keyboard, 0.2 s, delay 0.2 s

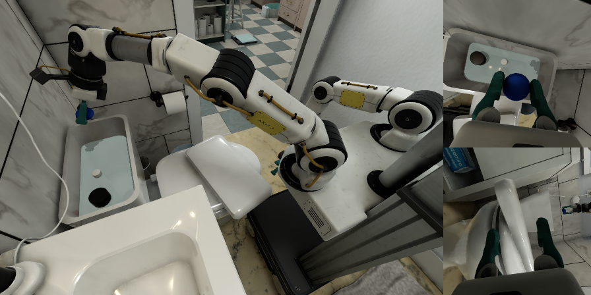R 267 743 511, -80 -1 -60, 1 -100 1, 62. L -365 360 417, -45 87 -19, -37 1 93, 41. Camera 783, 2 77 64, 100 -3 0

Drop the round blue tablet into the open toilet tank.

L> a5 f45 w3 e3 x10
